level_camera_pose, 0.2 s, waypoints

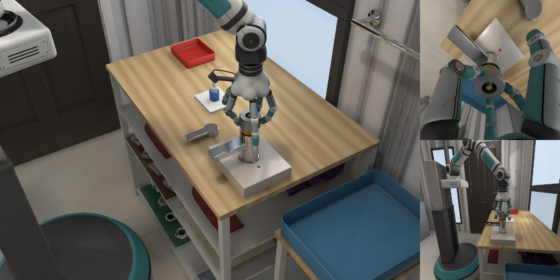R 75 754 967, 0 100 0, 93 0 37, 50, tips 0 -33 145, 95 -31 142, 19 26 145, -20 28 146, -96 -31 142. Base. Camera 937, -3 65 76, 100 4 0
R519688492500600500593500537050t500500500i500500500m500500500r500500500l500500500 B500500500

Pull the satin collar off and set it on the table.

R519675493500600500596500529036t500534479i493503503m482475484r519473483l506502503
